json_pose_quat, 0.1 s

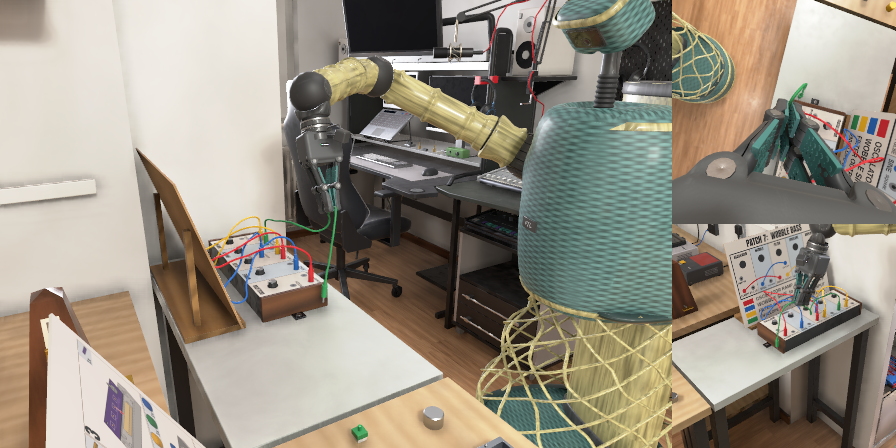R 714 94 204, -11 32 -94, 95 32 0, 3. Base. Camera 846 1029 471, -15 -94 -31, -99 16 -1
{"arm": {"position": [0.714, 0.094, 0.204], "rotation": [0.140, -0.575, -0.800, -0.100], "gripper": 0.003}, "base": [0.000, 0.000, 0.000]}

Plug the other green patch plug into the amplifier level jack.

{"arm": {"position": [0.714, 0.095, 0.204], "gripper": 0.000}}
